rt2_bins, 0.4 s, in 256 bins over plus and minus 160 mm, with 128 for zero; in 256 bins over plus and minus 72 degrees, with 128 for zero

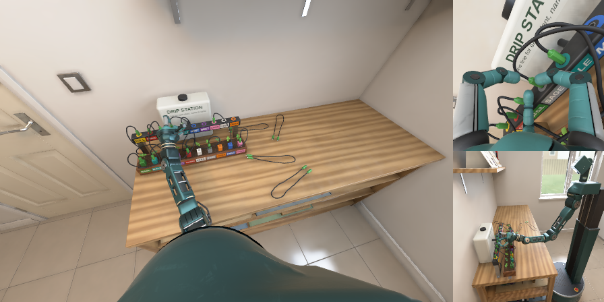R 755 116 196, 98 -3 -21, -22 -2 -98, 29, tips 0 -25 138, 18 10 136, -20 12 136. Base. Camera 105 -18 708, 62 -15 -77, -24 -97 0

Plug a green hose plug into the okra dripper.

0 94 129 147 128 128 128 212 128 133 126 128 128 128 130 126 128 128 128 128
